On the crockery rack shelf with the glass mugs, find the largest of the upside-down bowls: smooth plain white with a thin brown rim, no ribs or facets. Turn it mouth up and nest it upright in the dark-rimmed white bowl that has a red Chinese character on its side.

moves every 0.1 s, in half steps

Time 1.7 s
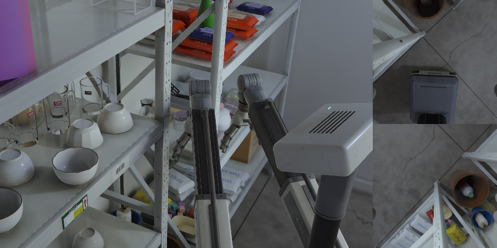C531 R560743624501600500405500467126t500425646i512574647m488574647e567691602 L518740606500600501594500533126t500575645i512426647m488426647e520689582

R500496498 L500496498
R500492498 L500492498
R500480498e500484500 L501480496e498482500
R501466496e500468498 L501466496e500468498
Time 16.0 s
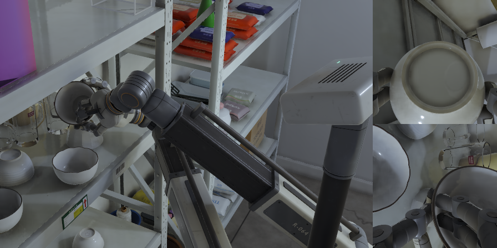C531 R443664522442564550456424547000t500494645i512508646m488508646e499639489 L439657534421459454494580440094t500559646i512449647m488446647e496690540

Rt500527482i500476487
Rm500477488
Lt500477500i500515499m500518500
Lt500492501i500505500m500506501
Lt500501500i500499500m500499500
Lt500502500i500498500m500498500
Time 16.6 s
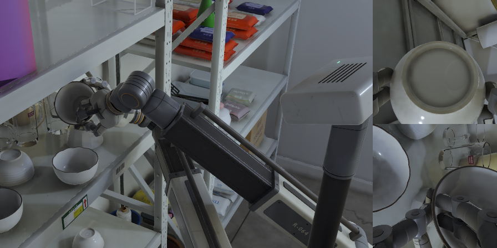C531 R443664522442564550456424547000t500494645i512508646m488508646e499639489 L439657534421459454494580440097t500561645i512448647m488445647e496690540

Lt500502500i500497500m500497500
Lt500502500i500496500m500496500
Lt500506500i500487500m500490500
Li500487500m500492500
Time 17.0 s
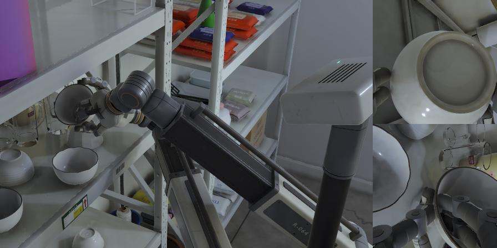C531 R443664522442565549456424548000t500495644i512508647m488508646e499639489 L439657534422459453494580440109t500567645i512442647m488440647e496690540

Li500492500
R504496499502500500500 Lt500499501
Lt500497501i500501500
Rt500525484i500474486 L508500501
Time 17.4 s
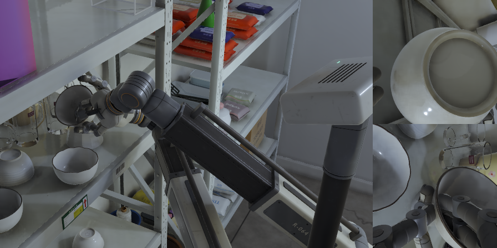C531 R443664522442565550456424547000t500495644i512508647m488508646e499639489 L439657534422459454494580440118t500569645i512434647m488435647e496690540

L513504504t500498500
L521508510t500498500
R502496498498500502500 L528510515
R501496492487500504500 L537514519
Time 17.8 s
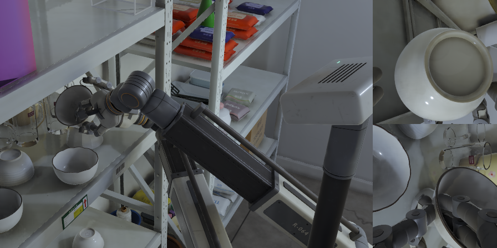C531 R443664522442565550456424547000t500495644i512508647m488508646e499639489 L441658535422459454494580440115t500566646i512435647m488435647e499691542

R503494484475498506500 L543518522
R504494476466498508500 L541518521t500501500
R505494470464498510500 L537516519
R506492467464498510500 L532512514
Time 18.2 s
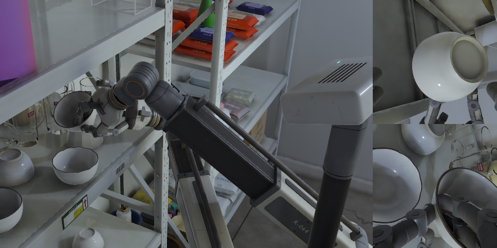C531 R443664517438571533459434564000t500495644i512509647m488508646e501635493 L450663541421459454494580440115t500567646i512435647m488435647e505695545

R506492465462496507500i500473484 L526510513
R509492463462496507500 L524510512
R508494465462496507500 L521508510
R511494463462496509500 L519506507
